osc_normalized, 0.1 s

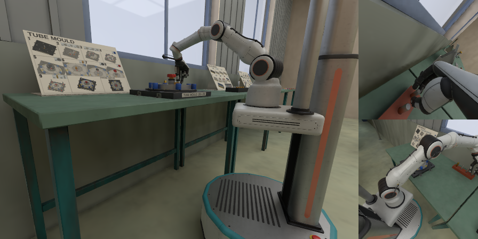R 681 -501 894, 0 -7 -100, -1 -100 7, 19, tips 21 43 177, 34 84 178, 9 81 178, -14 57 94, -30 55 85. Base. Camera 161 920 888, 33 -92 -21, -94 -34 3

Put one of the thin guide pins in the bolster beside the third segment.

[0.000, 0.000, 0.000, 0.000, 0.000, 0.000, 0.86, 0.001, 0.010, 0.000, 0.000, -0.012, 0.000, 0.000, 0.000, 0.000, 0.000, 0.000, 0.000, 0.000, 0.000, 0.000, 0.000, 0.000, 0.000]
